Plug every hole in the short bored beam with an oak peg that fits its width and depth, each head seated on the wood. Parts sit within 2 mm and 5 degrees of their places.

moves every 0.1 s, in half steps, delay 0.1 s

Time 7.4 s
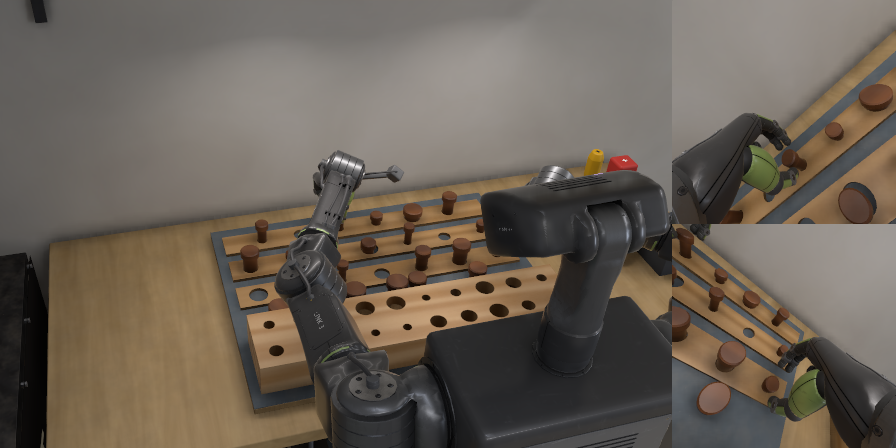C538 R588740554500600502474498596045t515517624i524577625m506577625r490540566l478539560e661698489 L507740573499599511512512401029t516474623i524430625m506429625r490460566l479461559e494698468

Lt499504501i500499501m500499501r500500501l500500501
Lr500500501
Lt499508501r500500501
Lt500503501
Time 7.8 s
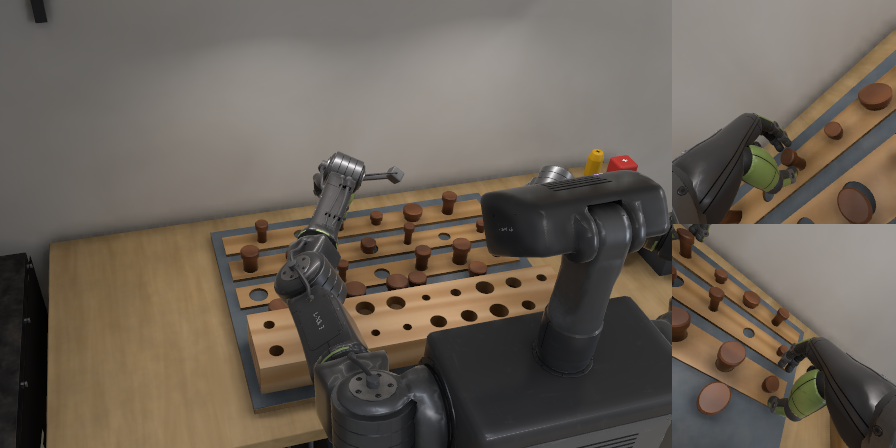C538 R588740554500600503474497596045t515517624i524577625m506577625r490540566l478539560e661698489 L507740573499599512512512401033t515477624i524429626m506429625r490460566l479461560e494698468

hold
hold
R497520497t500506500i500494500m500494500 L499500497t500493500i500506500m500506500
R495540496t500512500i500488500m500488500 L499502497m500511500
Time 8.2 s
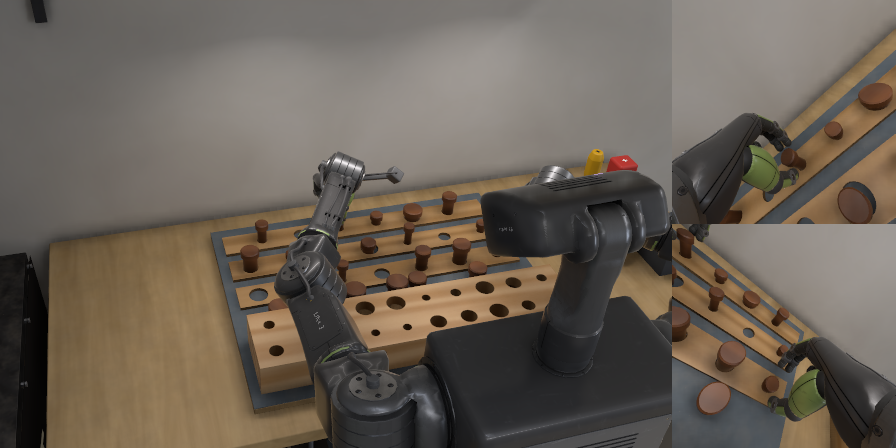C538 R587743554500600502474498596039t515520625i524573625m506573625r490540566l478539560e661699489 L507740573499599511512512401027t515475625i524432626m506432626r490460566l479461560e494698468

R497532497t500512500i500488500m500488500 Lt500493500i500507500m500506500
R498510499t500511500i500489500m500489500 L500500496t500495500i500507500m500506500
R498500499t500503499i500498499m500498499l501500499 L500498496t501493498i500503499m500502498r500500499l500500499
Rt501509497i499497499m500497498r500500497l501500498 L498494495t501487496i499505498m500505497r500500497l500500497
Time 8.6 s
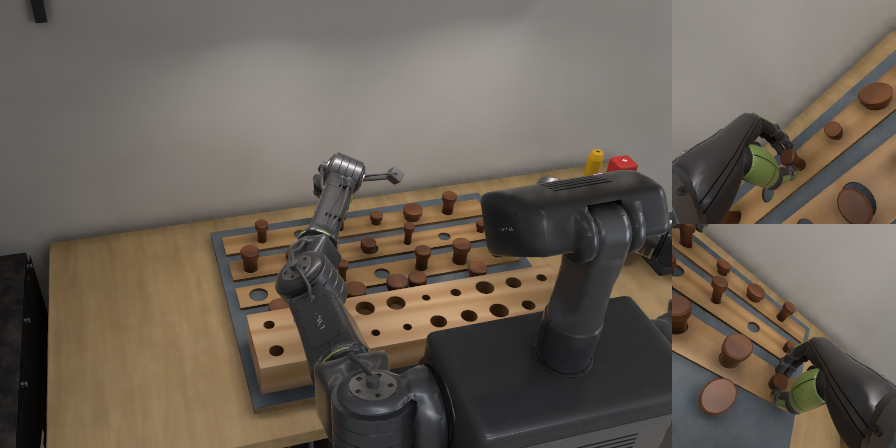C538 R587746554500600503474497596022t515527625i524564626m507564626r490540566l478539560e660701488 L507740573499599512512512401021t515472625i524436626m506437626r490460566l479461560e494699468

Rt501516495i499495498m499495497l501500497 L501480494t502486496l501500497
R499494497i499493498m499494497r500500497 L505466489500502500500t501488496i499506498r500500497
R499482497t501516495i499491497m500492497r500500497l500500497 L524460467500506500500t501489497r500500497l501499497e467498491
R501466494r500500497 L545462439500512500500r500500497e446510480
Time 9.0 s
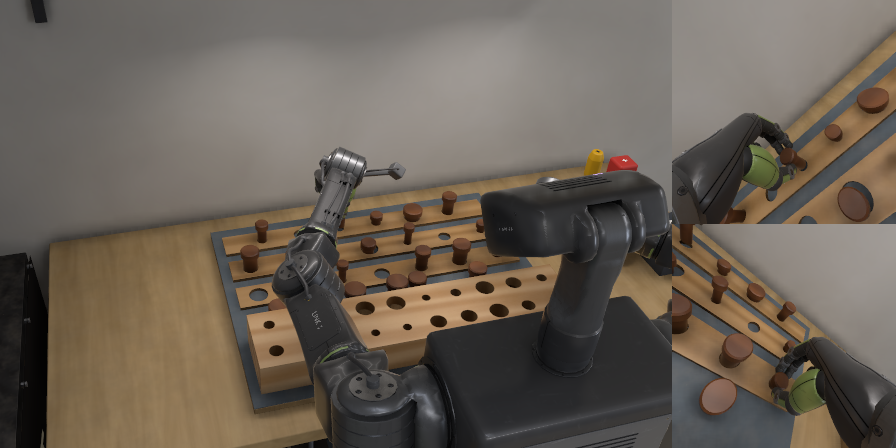C538 R587744554500600502474498596020t515530624i524564625m506564625r490540562l479540556e660700489 L511734568499599512509512401020t515471624i524435625m506436625r490460562l479460556e490698467

R506446476501496498500r500500497l500500498 L560470422500518500500t501488497m500506498r500500497l500500498e445518475
R513432457501490498500t502515496r500500497l501501498 L565474415500524500500t502486496i498507498r500500497l500500498
R521436439500484500500 L568478414498528499500t502484495i498508497m499507497l500500498
R529442427500480500500i498492498r500501497l500501498 L569478417498532499500m499508497r500499497l500499498
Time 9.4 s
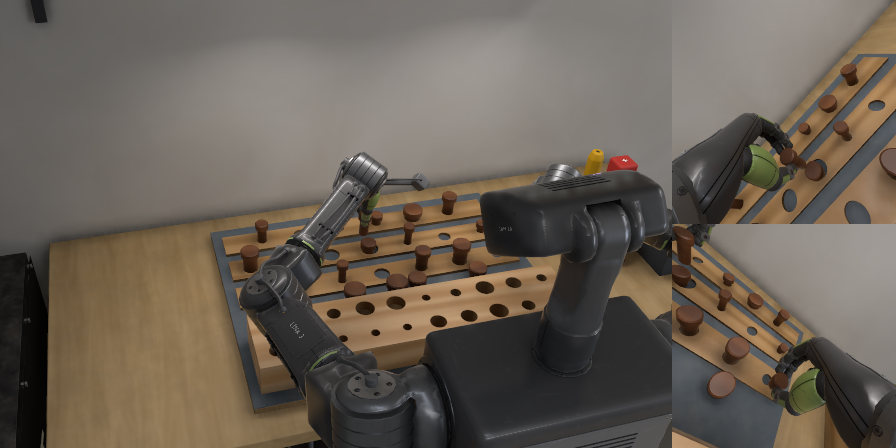C538 R590733547500600503467497594020t515529624i524564625m507564625r490540559l479540554e666695486 L523729553500599512494512401020t515471624i524435625m506436625r490460559l479460553e479702461

R532450420500478500500 L566480418498534499500l500499498
R532454416500476500500 L566480418498534499500i499509498
R531464413500478500500r499501499l500501499 L567478416498534499500m500507498r499499499l500499499
R528476418498480499500 L567476416498534499500e489496495
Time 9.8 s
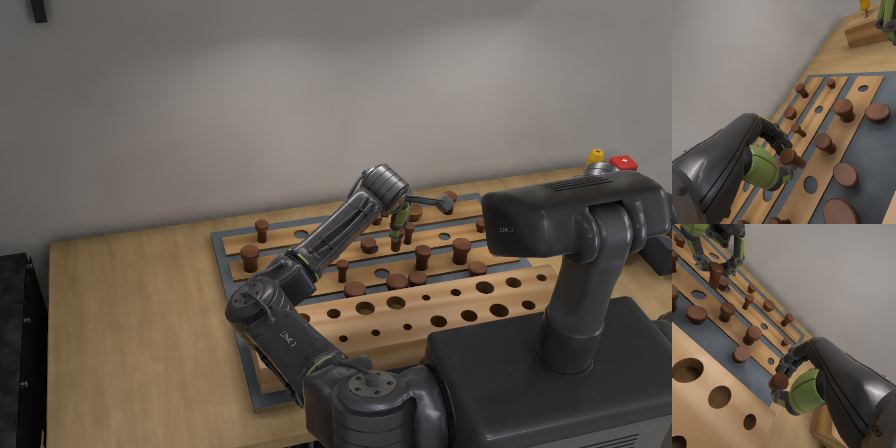C538 R598724529499600504452496588020t515529624i524564625m507564625r490541557l478541552e679690475 L538725536503599512470512405019t515470624i524435625m506437625r490459557l478459551e475705458

R521498439498486499500 L566478418498534499500
R512516464498492499500r500502499l500500499 L566478418498532499500r500498499
R503516484 L565478420498528499500
L561480424500524500500
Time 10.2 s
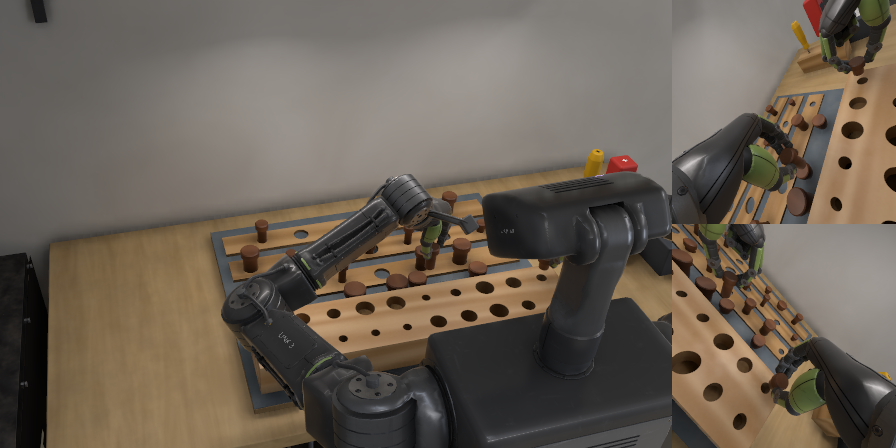C538 R601725521500600503446497584020t515529624i524564625m507564625r490543556l478542551e684689468 L554720517505599511447512416019t515470624i524435625m506437625r490457556l478458551e475704458

L548490438500518500500
L532502458498510499500
L515504476498504499500
hold
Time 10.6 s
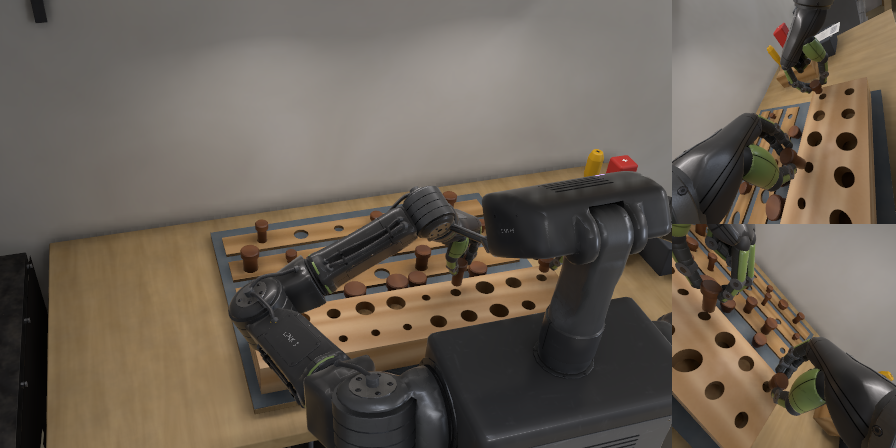C538 R601725521500600503446498584020t515529624i524564625m507564625r490543556l478542551e684689468 L560720509506599510442512420019t515470624i524435625m506437625r490457556l478458551e477705459

hold
R499498497
hold
hold
hold
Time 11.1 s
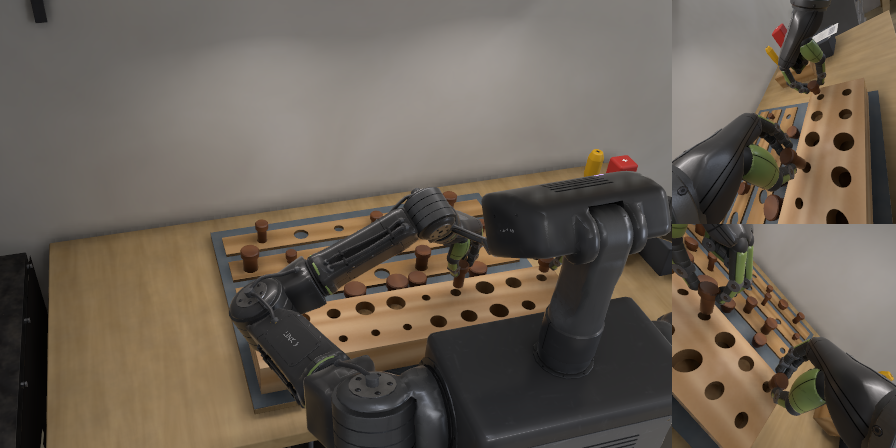C538 R601726521500600503446498584020t515529624i524564625m507564625r490543556l478542551e684689468 L560720509506599510442511420019t515470624i524435625m506437625r490457556l478458551e477705459

L498498499
hold
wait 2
R499510497t502523492i498488496m499489496 L497508497t502477492i498513496m500510496
R499522497t503526490i498486495m499487495 L496520498497500501500t502474490i497515495m500512495
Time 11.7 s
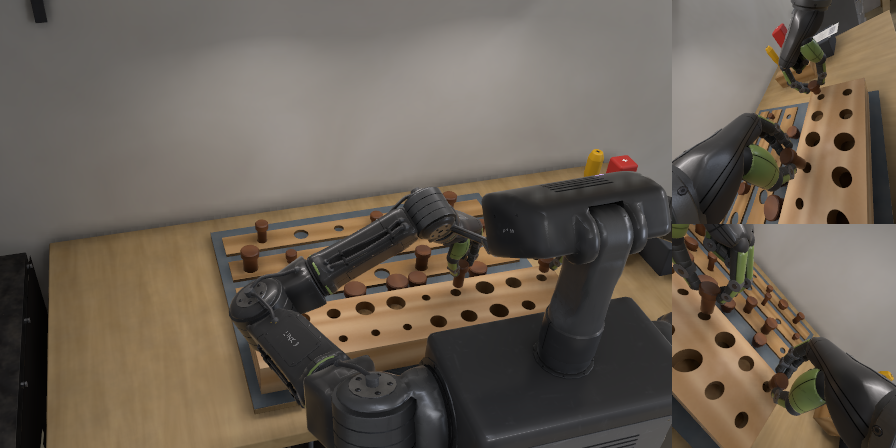C538 R601726521500600503446498584020t515530624i524564625m506564625r490543556l478542551e684689468 L560720509506599510442512420019t515470624i524436625m506437625r490457556l478458551e477705459

R499522497t503527490i498485495 L496522498t502473490i497516495m500513495
R499518497 L499518497t503473490
R498520499m500487495 L496520498
R498520499 L496520498
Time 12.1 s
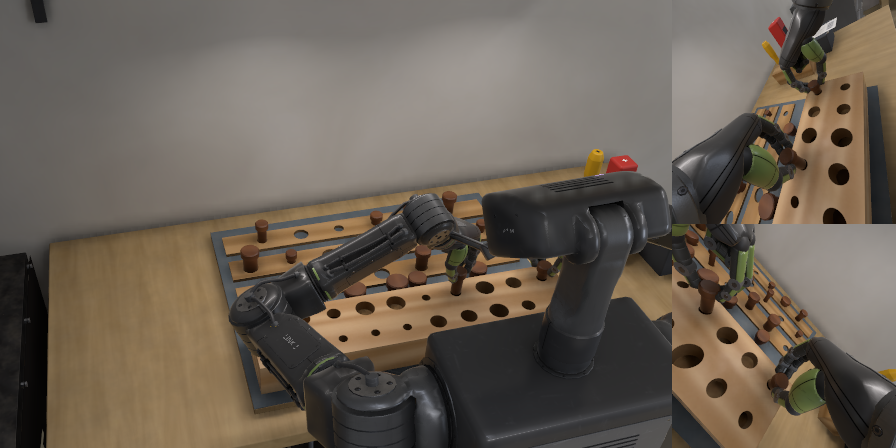C538 R601731521500600503446497584019t515530624i524563625m506563625r490543556l478542551e685690468 L560725509506599509442510419018t514470624i524436625m506438625r490457556l478458551e477708458

R498514499500498500500 L496518500
hold
hold
L498510499
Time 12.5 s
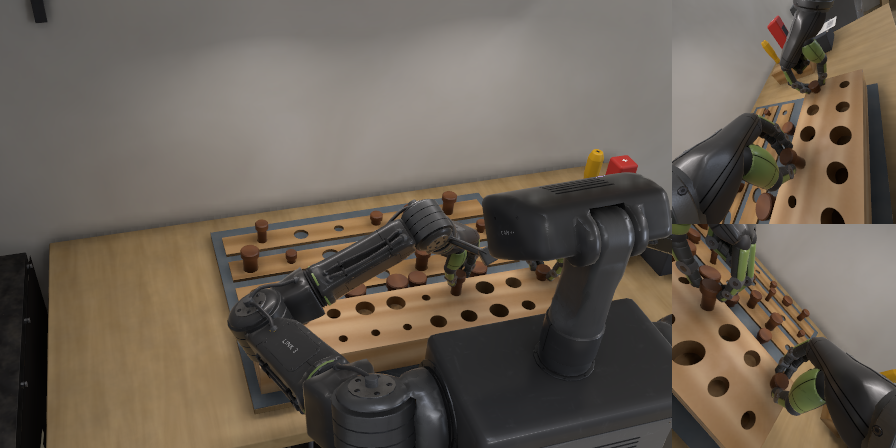C538 R601732521499600503445497584019t515530624i524563625m506563625r490543556l478542551e685691467 L560726509506599509442511420018t514470624i524436625m506438625r490457556l478458551e476708458

Rt502521493i498490497m499491497 Lt503479493i498511496m499509496
R498500499t501507498i499497499m500497499 L498504499t501493498i499504499m500503499
R499494497t500499500i500501500m500501500 L499496497t500501500i500499500m500499500
R499486497t500497500i500503500m501503500 L499486497t500503500i500497500m501497500
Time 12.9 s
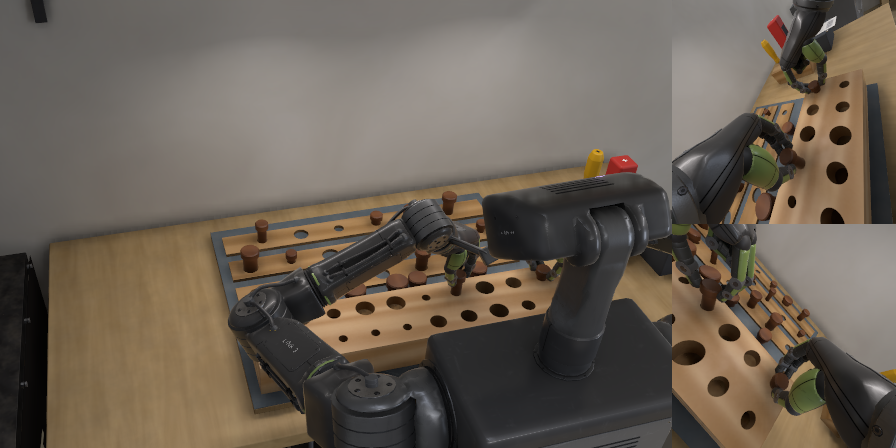C538 R601732521499600503445497584020t515529624i524564625m506564625r490543556l478542551e685690467 L560726509506599509442510419020t514471624i524436626m506437625r490457556l478458551e477708458

R498478499502500501500t500496500i500504500m500504500 L498476499499500502500t500504500i500495500m500495500
R493470506504500502500 L507468508498500504500t501511500i500489500m500488500r500502504l501502502
R488470512504502502500 L516468518496500505500i500491500m500490500r500501504l501503503
R485480519m500501500r500498504l500499504 L522478525t501506500i500495500m500494500r500502507l500502505
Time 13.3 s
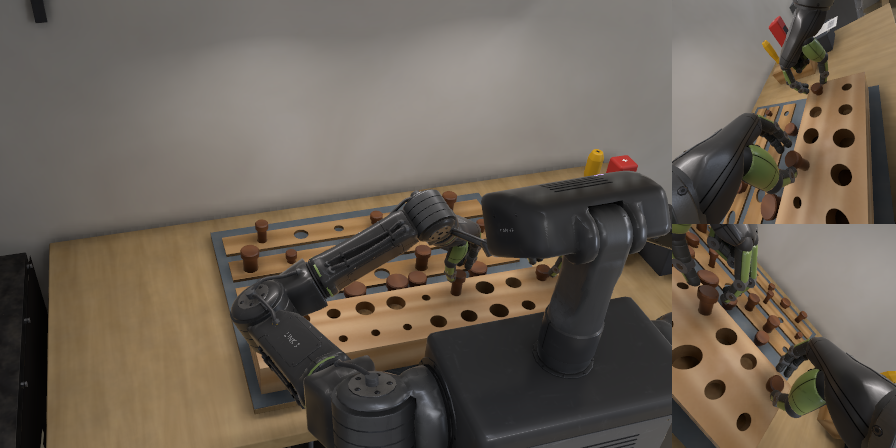C538 R600727522499600504446496584029t515525624i524568625m506568625r490543556l478542551e684690469 L561720512503600506441507419040t515481624i524425626m506426625r490459559l479460553e480704461

R486492522i500501500m500501500l500499503 L519492526497500501500t500501500r500500504
R490502513r500498507l501498506 L509504513t500499500r500500504l500500503
R496510500r500500504l501499503 L500510500r500500502
R497518497502500501500r500500504l500500503 L497518497r500500502l501500502
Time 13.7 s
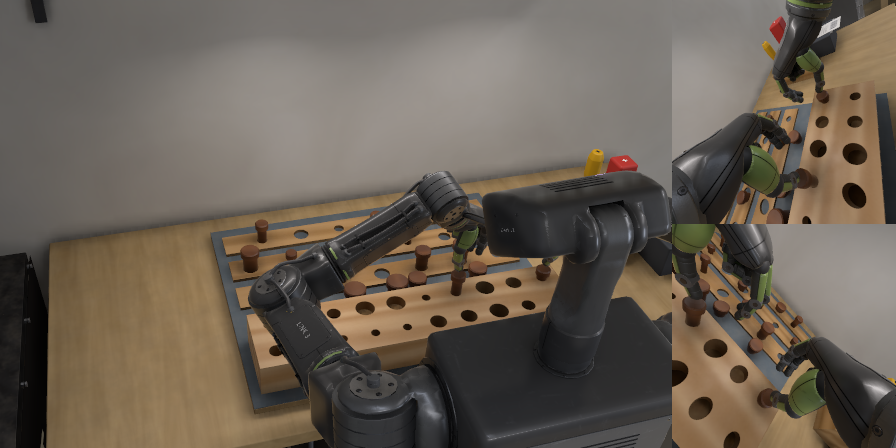C538 R598728526498600504446496584030t515525624i524569625m506569625r490541562l478540556e682691472 L564721515503600505441506419042t515482624i524424626m506425625r490459564l478461557e484703463

R498524499l500500502 L498526499
R501534503r500500502 L497536501r500501501l500500502
R500540504t499498501 L498544504499500502500r500501501
R501532503r500499501l501500501 L496536505l500500501
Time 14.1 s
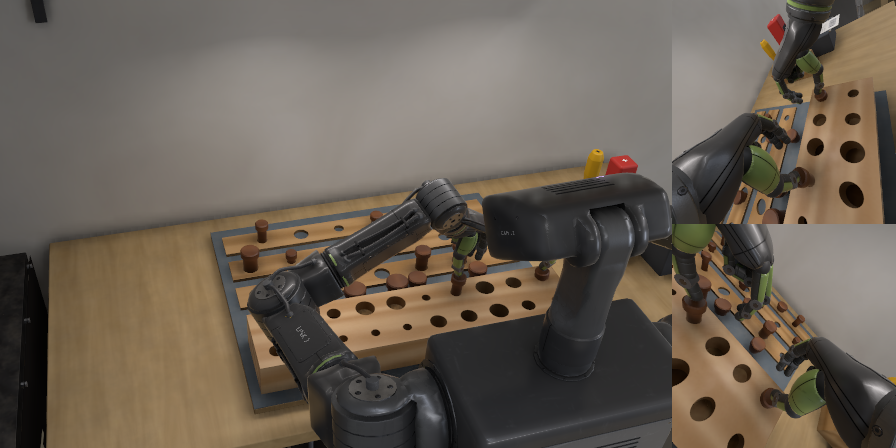C538 R598731526498600505446494584029t516526624i524569625m506569625r490541565l478540558e682692471 L564724515503600505441506419042t516482624i524424626m506425625r490459565l478461559e484705463

Rr500499501 L497524503
Rt500497501
Rt500496502 Lt499500501
hold
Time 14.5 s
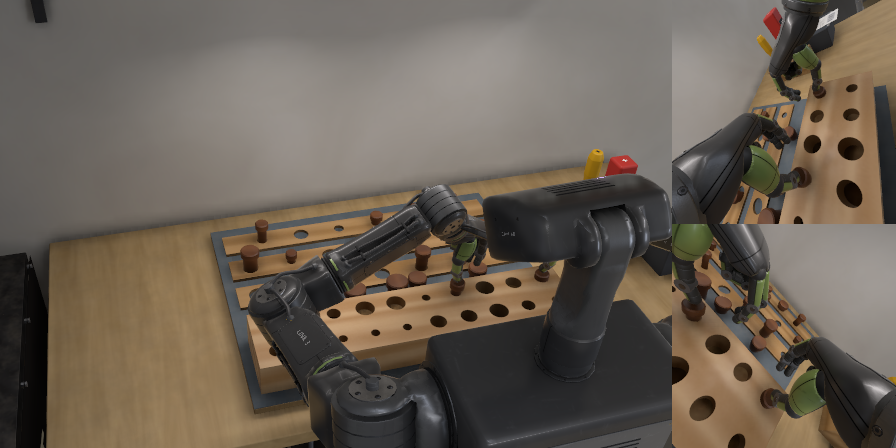C538 R598731526498600505446494584029t515526624i524569625m506569625r490540566l479540559e682692471 L564726515502600505441505419042t515482624i524424626m506425625r490460566l478461560e484706462

Rt500496502
Rt499495501
hold
hold
hold
Rt500495502 Lt498499500
hold
hold
Rt500494501
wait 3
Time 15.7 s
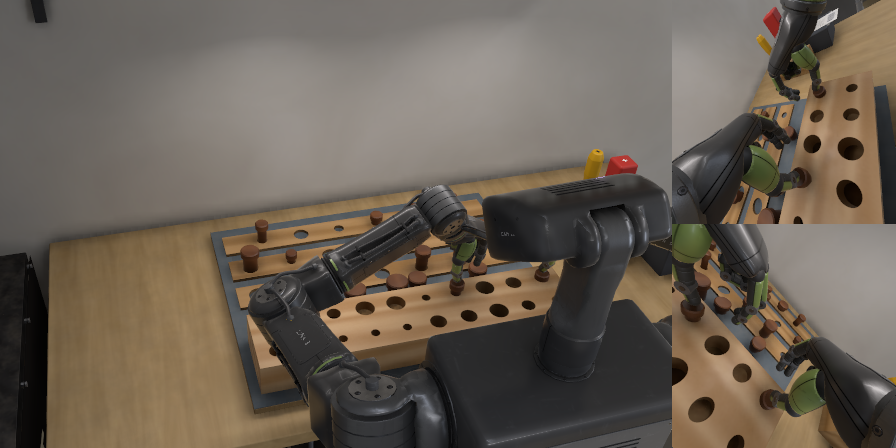C538 R598731526498600505446495584030t515525624i524569625m506569625r490540566l479540559e682692472 L564726515502600505441505419042t515482625i524424626m506425625r490460566l478461560e484706462

Rt499494501
hold
R500516500 L497522501
R501504498 L497532501
R500500500t500493501 L497540501t499500500e492518490
L498540499e492516490
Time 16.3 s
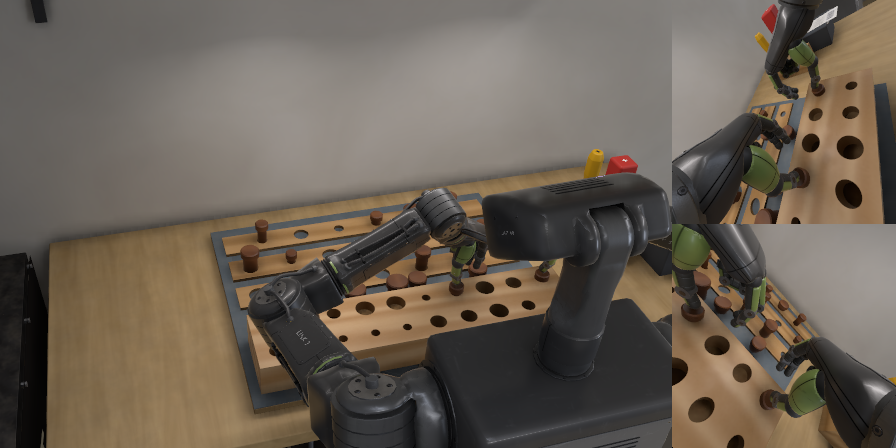C538 R598731526498600504446495584033t515522625i524569625m506569625r490540566l479540559e681692472 L564730516502600505441505419043t514483624i524424626m506425625r490460566l478461560e483707462

L496530498
Lt500498500
Rt499499500
R500502500
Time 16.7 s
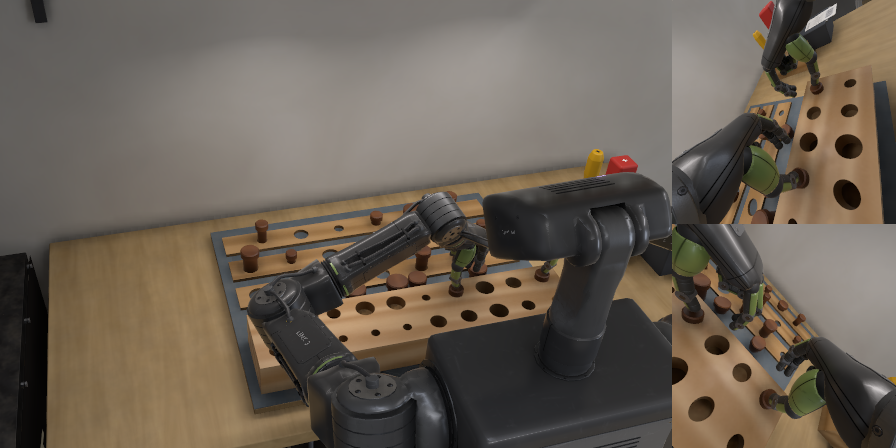C538 R598731526498600505446495584034t515521625i524569625m506569625r490540566l479540559e682692472 L564730515502600504441505419042t514482624i524424626m506425625r490460566l478461560e483707462

R499500502t500495500i499505500m500505500 L496524500t501503501i500497500m500497500
R495490511 L496504500
R491480524 L493484506503496499500t501504501
R481486551t500501500e472498533 L480476530503484497500m500499500
R471502574500498500500t500503499 L464480556501472498500
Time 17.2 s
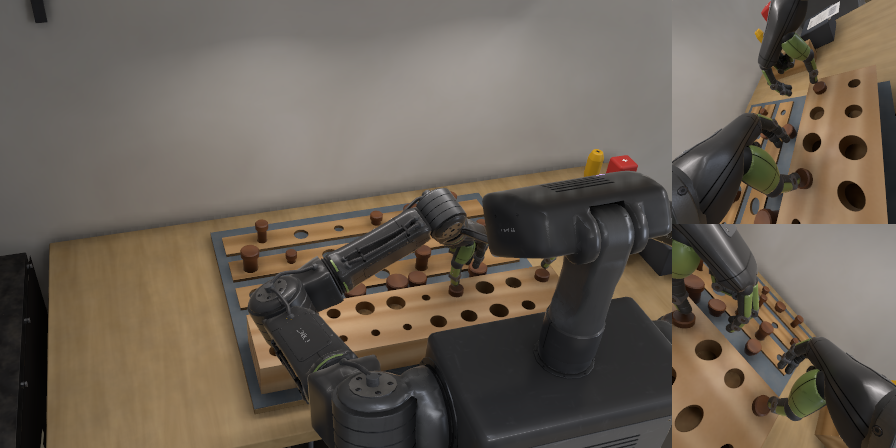C538 R595729535498600504446495584042t515517625i523574625m506574625r490540566l479540559e679692475 L561727520502600504448505415049t515485625i524422626m506422625r490460566l478461560e483705462

R467514588498498499500 L459496565500466500500
R467520593t500502500 L462510564500464500500t500500499
R469522592 L461520566500464500500
R469524592 L461522566500464500500
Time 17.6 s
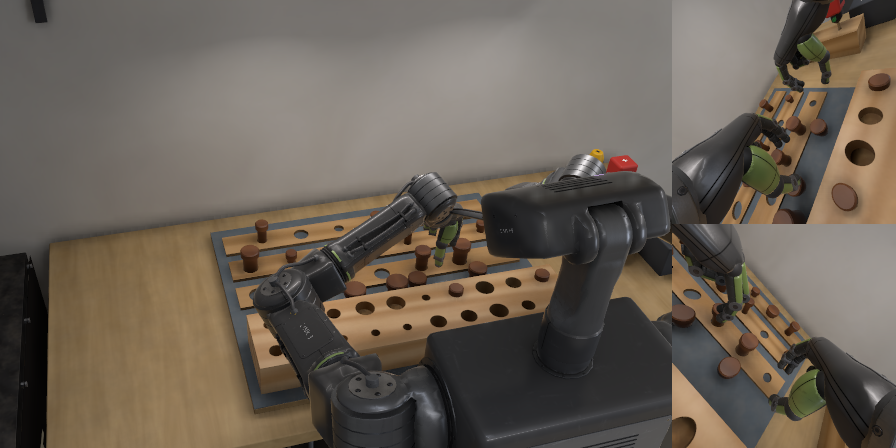C538 R588734555498600503445497584040t515520625i523574625m506574625r490540566l479540559e666695486 L553730535501600503472503404049t515485624i524422626m506421625r490460566l478461560e487704464

R468524591501502498500 L466524555502474501500
R467524588 L473526540502486501500
R473524569 L484518521502494501500t500500501
R484524545502500501500
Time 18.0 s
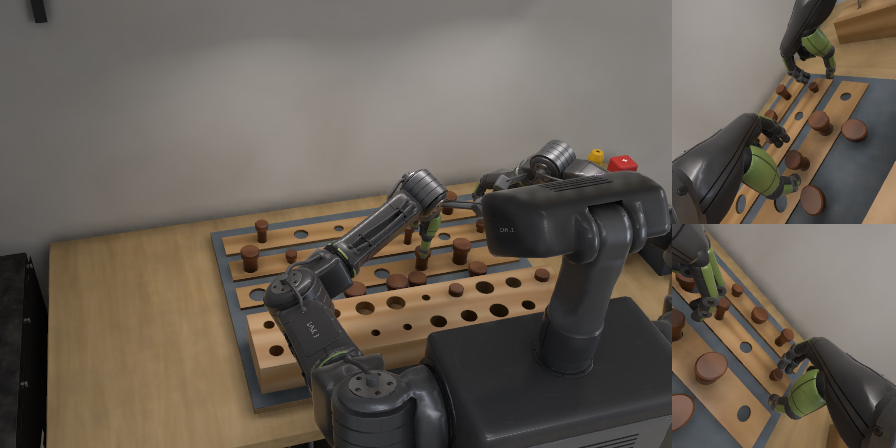C538 R582739570499600502446498584039t515520625i523574625m506574625r490540566l479540559e650697495 L548735543500600503482503402049t515486624i524422626m506421625r490460566l478461560e490705465

R495514522 L500498496
L500498496
R499498497
hold
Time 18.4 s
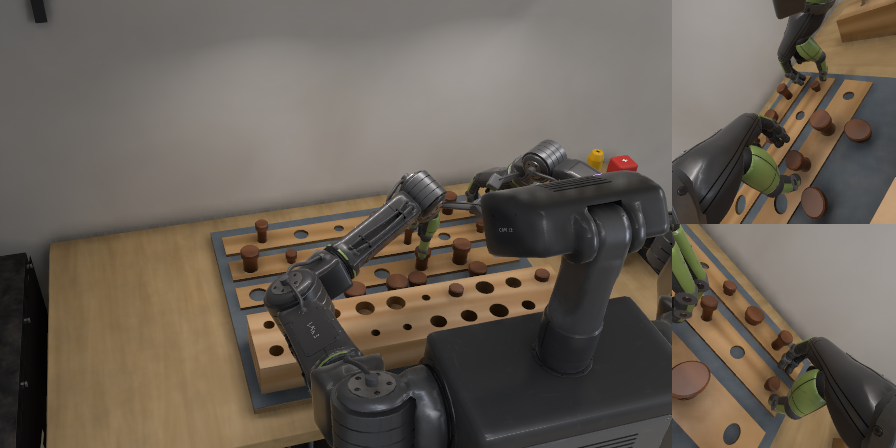C538 R582741573499600503446497584039t515520625i523574625m506574625r490540566l479540559e647698495 L549735543500600504482504402049t515485625i524422626m506421625r490460566l478461560e490705465

hold
hold
R497516497t500511500i500490500m500489500 L499516497t500489500i500511500m500511500
R497530497t500513500i500489500m500488500 L500530496t500488500i500513500m500512500
R497526497t500513500i500488500m500488500 L497524497t500488500i500513500m500513500
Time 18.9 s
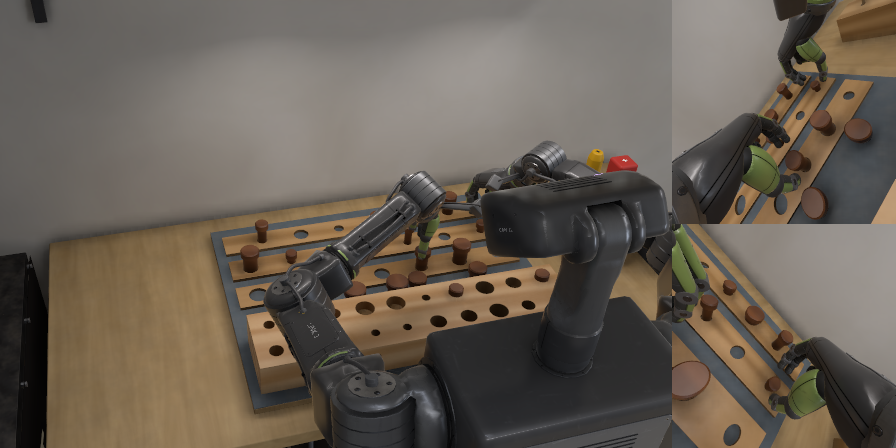C538 R582744573499600502446497584029t515525625i523569625m506568626r490540566l479540559e647699495 L548738543500600504482504402037t515480625i524427626m506427626r490460566l478461560e490707464

R499510497t500502499i500499500m500499499 L497508497t500495500m500506500e499496502
Rt501507497i500498499m500498498r500500499l500500499 L497502497t500497499i499502499m500501499e499494502
Rt501513495i499495498m500495497r500500497l500500497 Lt501490497i499504498m500503498r500500499l501500499
Rt502516495i499493498m500493498 L499500497t502483495i499507498m500506497r500500497l501500497
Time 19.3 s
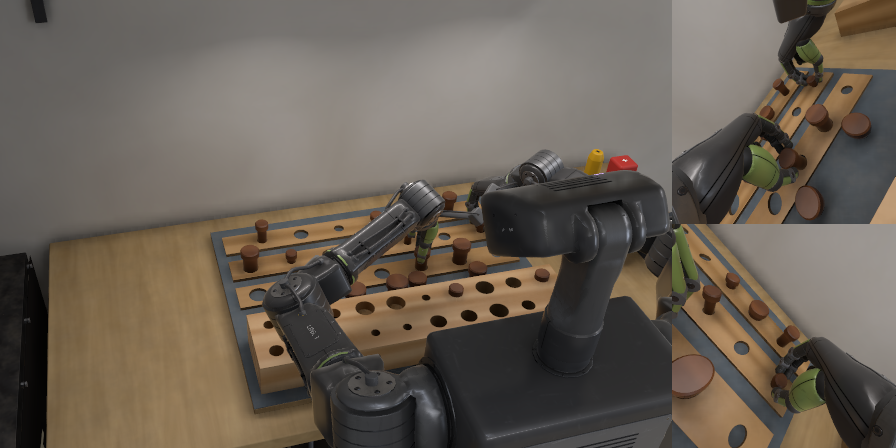C538 R581747573499600503446497584017t515532624i524564625m506563625r490540565l479540559e647700495 L548740543500600504482504402027t515475625i524434626m506433625r490460566l478461560e489707464

R499494497t501514496i499492498m500493498r500500497l501500498 L499494497t502482495i499509498m500508497
R499480497m499493498r500500497l501501498 L499480497t501483495i498510497m499509497r500500497l501500497
R496462494i499491497l501501498 L498462495r500500497l501500497
R486446474r500500497l500500498 L490438484500500500500
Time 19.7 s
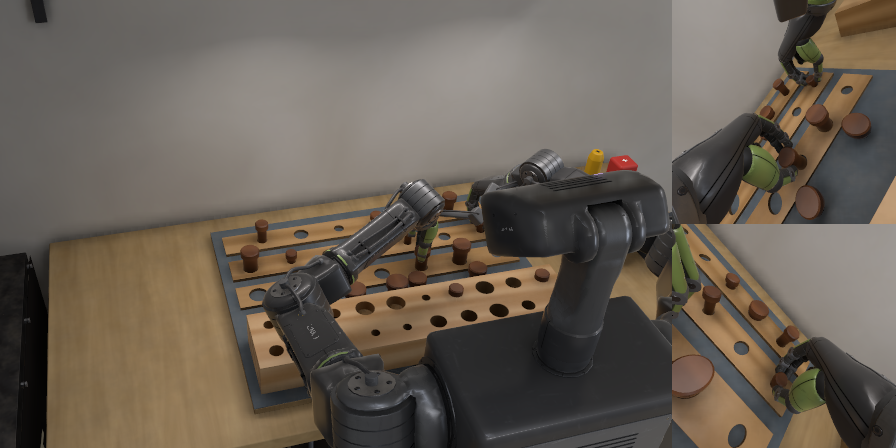C538 R581744573499600503446497584015t515533624i524564625m506562625r490540561l479540555e647699495 L548738543500600504482504402024t515474624i524434625m506434625r490460562l479461556e489705465

R472438450l500500498 L477422470m500508497r500500497l500500498
R461446427i498492498r500501497l500500498 L460428447
R453460415 L444446430r500499497l500499498
R449474409l500501498 L437466421
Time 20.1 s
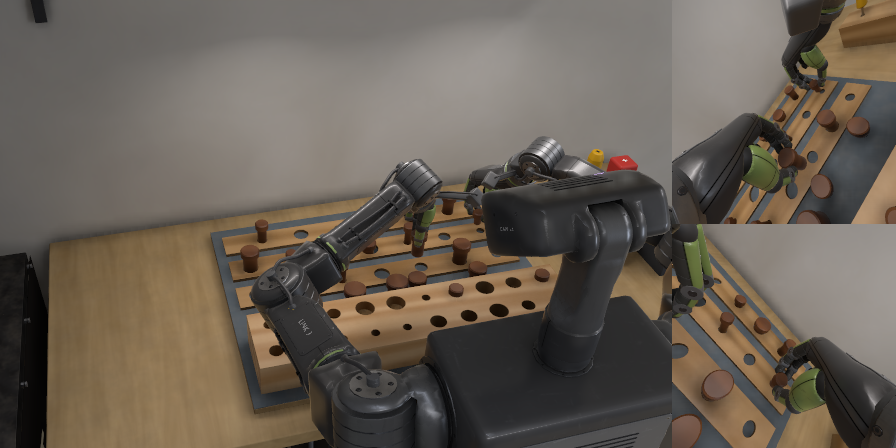C538 R575733562499600503446497584015t515533624i524564625m505562625r490540558l479540553e651695495 L542723535500600504482504402024t515474624i524434625m506434625r490460559l479461554e479701461

R449480409r499501499 L434478417498500499500
R451484410 L434488417r499499499l500499499e427502449
R450484407 L435494416
R450484407r500501499 L433496415
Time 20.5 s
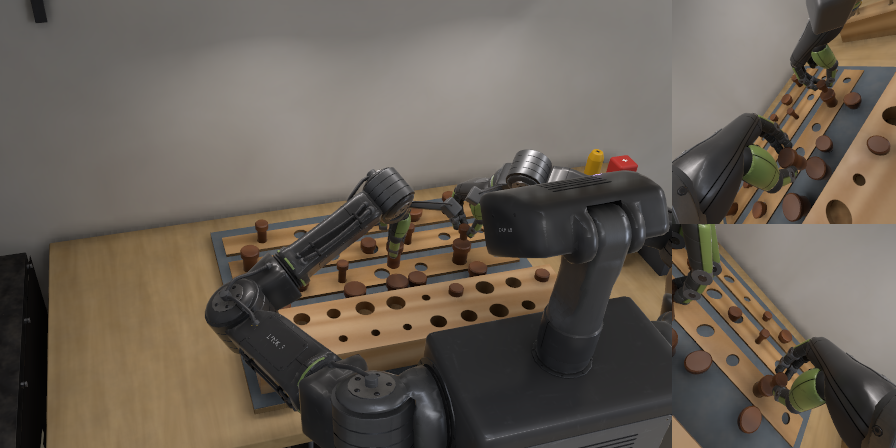C538 R565729543499600503446497584015t515533624i524564625m505562625r490541557l478541551e650695495 L528719518500600505482504402024t515474624i524434625m506434625r490459557l479459552e463702450

R450484407 L433496415r500499499l500499499
R449486409 L433494415
R449486409 L433496415
R451486410 L432496417
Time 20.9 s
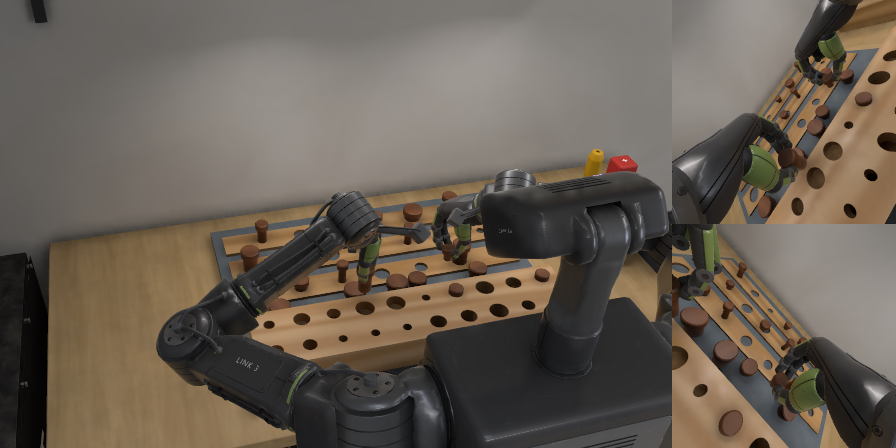C538 R553726520499600503446496584015t515533624i524564625m505562625r490542556l478541551e643694498 L512718498500600505482505402024t515474624i524434625m506434625r490458556l478458551e449702433

R454488413 L435496416498500499500
R465496431 L437494416
R479504455 L439496422
R490506478498500499500 L455502440
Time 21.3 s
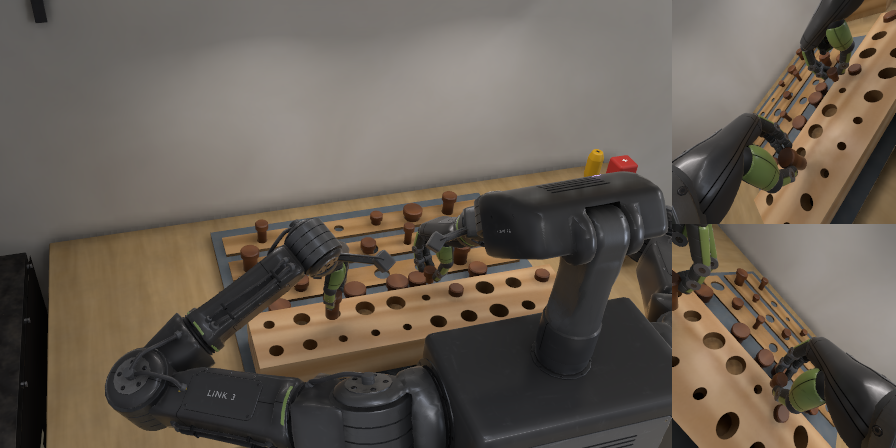C538 R545725506499600503446496584015t515533624i524564625m505562625r490542556l478541551e634694500 L498718480500600504482504402024t515474624i524434625m506434625r490458556l478458551e438698409

L472508461
L489508482
L498502495
hold
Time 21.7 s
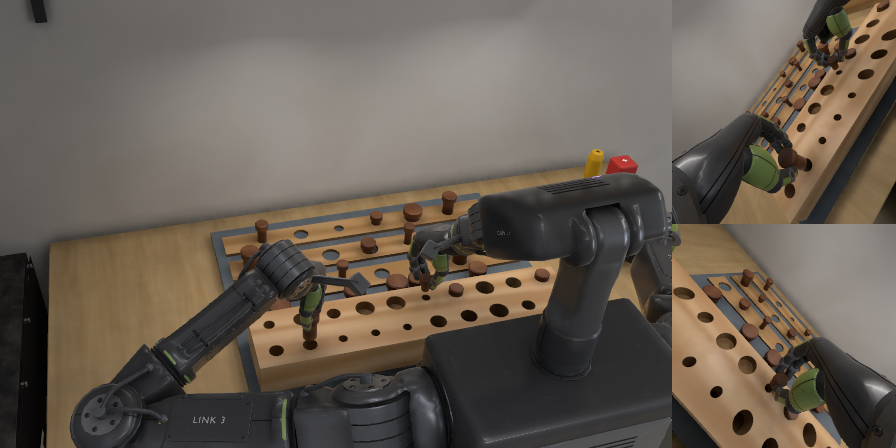C538 R545726505499600503446497584015t515533624i524564625m505562625r490542556l478541551e633694500 L494719475500600504482504402024t515474624i524434625m506434625r490458556l478458551e436695399

hold
Ri498491497r500501499
hold
R505498498 L503498497
L505498498
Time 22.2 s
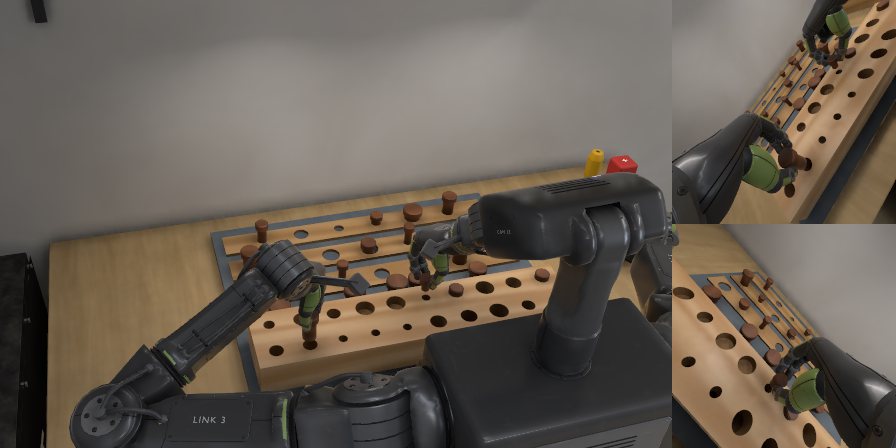C538 R545726505499600503446497584015t515533624i523564625m505562625r490543556l478541551e633694500 L494719475500600504482504402024t515474624i524434625m506434625r490458556l478458551e436695399

hold
hold
L503498499t500483495r500499500
hold
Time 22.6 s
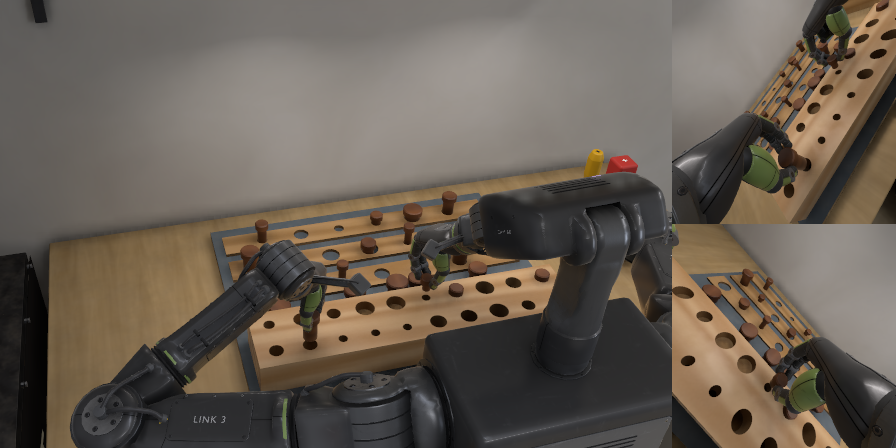C538 R545726505499600503446497584015t515533624i523564625m505562625r490543556l478541551e633694500 L494719475500600504482504402024t515474624i524435625m506434625r490458556l478458551e436696399

R503504497t502521492i498487495m501491496 L503504499t501475492i498513496m500511495
R508516497502500505500t503524491i498486495m500490496 L502518501499500502500t502472491i498514496m500513495
R508524497501500507500t503525490i498485494m500489495 L502524501501500503500
R505522498 L504520500t503472490
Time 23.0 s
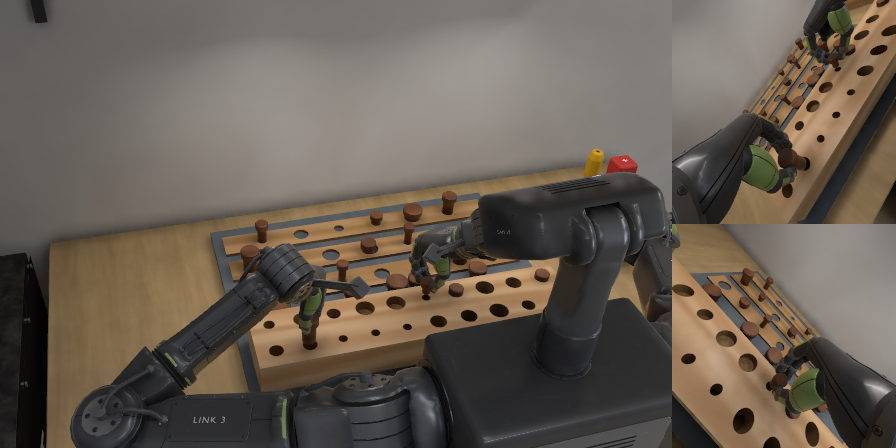C538 R545729505497600503446496584014t515533624i523563625m506561625r490543556l478541551e635696499 L494723475499600504482504402024t514473624i524435625m506434625r490457556l478458551e436697399

R503520499 L503518499i498514495
R503522499 L500520500
R504518502 L500518500
hold
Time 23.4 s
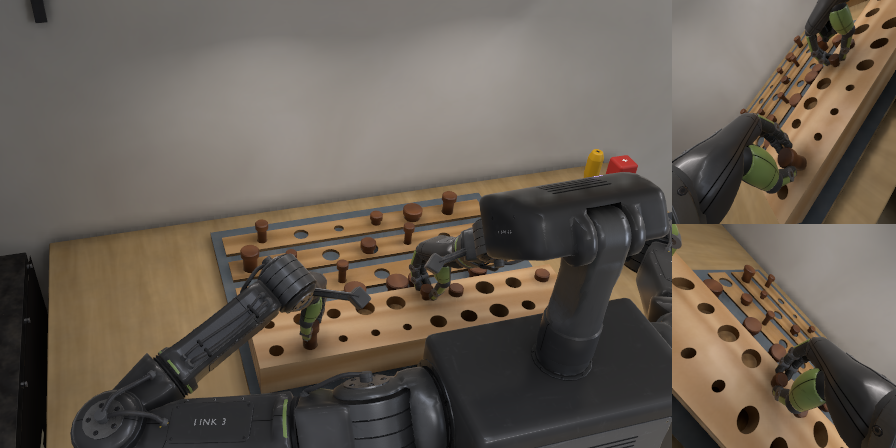C538 R546733505496600504446495584014t515533624i524563624m506561624r490543556l478541551e636699499 L494726475499600505482505402023t514473624i524435625m506434625r490457556l478458551e436697398

L500512500497500501500
hold
hold
R501500498t501513496i499492498m500495498 L501502498t502486496i499507498m500507497
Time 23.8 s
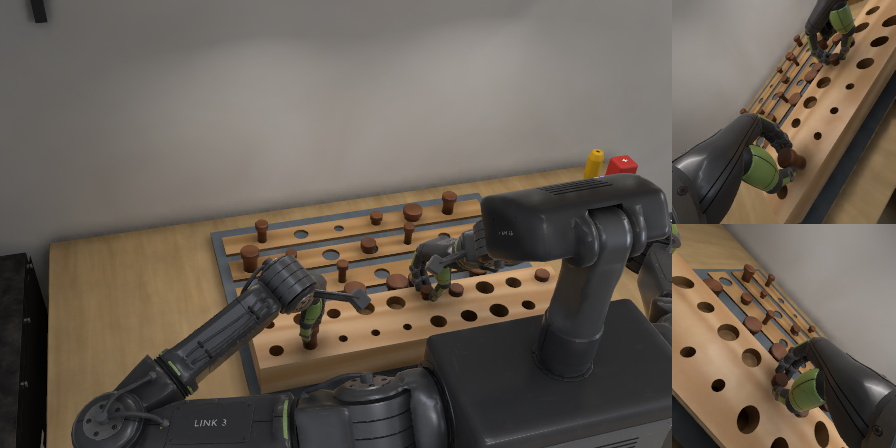C538 R546733505496600503446495584014t515533624i524563624m506561624r490543556l478541551e636699499 L494726475499600505482504402023t513473624i524435625m506434625r490457556l478458551e436698398

R501494498t500499500i500499500m500499500 L501496498t500499500i500500501m500501500
R501486498t500498500i500502500m500502500 L501486498t500502500i500498500m500498500
R501476498501500498500t500497500i500504500m500504500 L503478499501500498500t500504500i500496500m500496500
R496468505 L504468511t500507500i500492500m500492500r500501502l500501501
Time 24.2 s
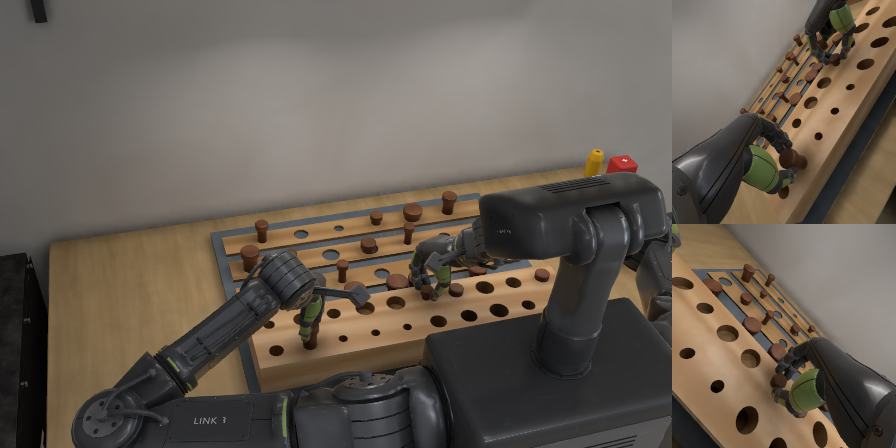C538 R546731505497600503446496584020t515530624i524565625m506563625r490543556l478541551e636697499 L494724476499600504482504402029t513477624i524432625m506432625r490457556l478458551e436697399

R490468513503498499500i500501500m500502500 L507468523503500499500t501507500i500492500r500502504l501503503e503498532
R486480520t500498500m500502500r500499502l501498502 L507478534503500499500t501504500r500501503l501502505
R488492521501500498500t500497500r500498506l500498505 L507492534t501501500r500501506
R493504510r500499505l500499504 L505504518l500500502
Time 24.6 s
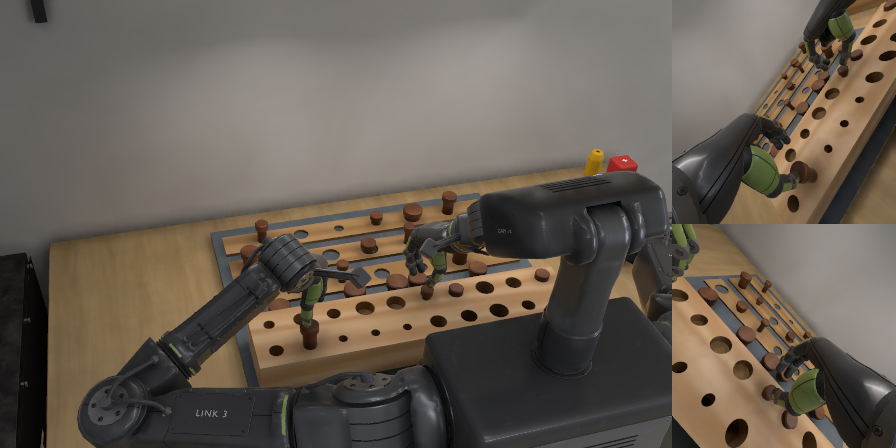C538 R543727509498600504445495584024t515528624i524566625m506566625r490542558l479540553e632694500 L495720482500600505482505402042t514482624i524425625m506425625r490459561l479461555e438698406

R499510502i500501501r500499503l500500503e496514498 L504510502r500501505l500500502
R504518500r500498503 L502518496r500500502
R504524502r500498503l500500502 L501526498r500500502l500500502
R505532504t500500501m500501501r500499503 L502538501500500500500
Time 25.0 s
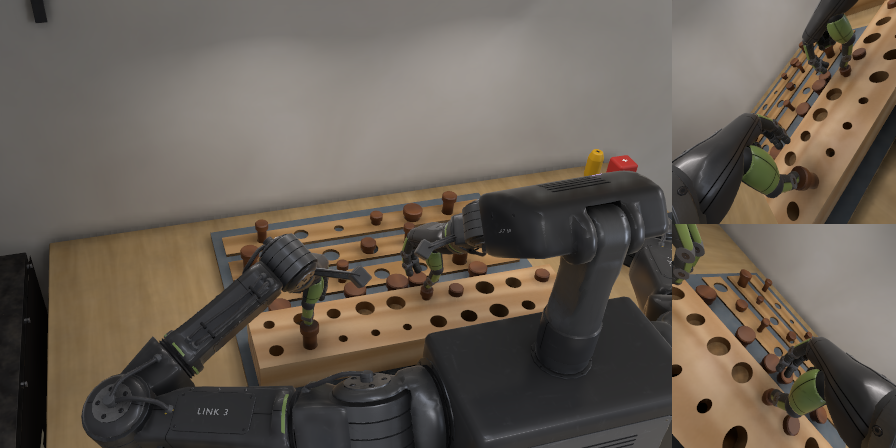C538 R542729509498600504445495584025t516527624i524567626m506567625r490539563l478540556e632697500 L495722482500600506482506402043t515482624i524425625m506425625r490460565l478461557e438699405

R504538506t499499501l500500502 L501544503t500499501l500500502
R502530505 L500536504
Rr500501501l501500501 Lt499498501
Rt499498501r500501501l501500501
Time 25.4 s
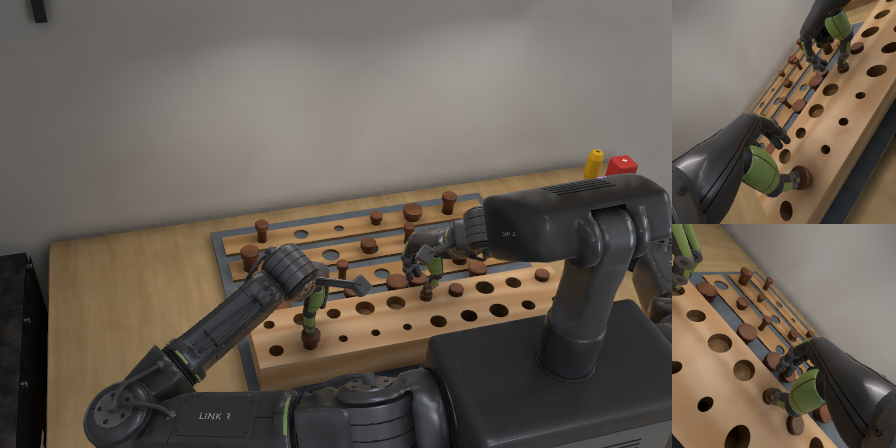C538 R542731509497600504445495584025t515528624i524567626m506568626r490540565l479539558e633698499 L495726482500600505482505402042t516482624i524425625m506425625r490460566l478461559e438700405

hold
Rt499497502
R503524503 L498518504
R503514503 L499526502
R503504503t499496501 L500536500t498499500
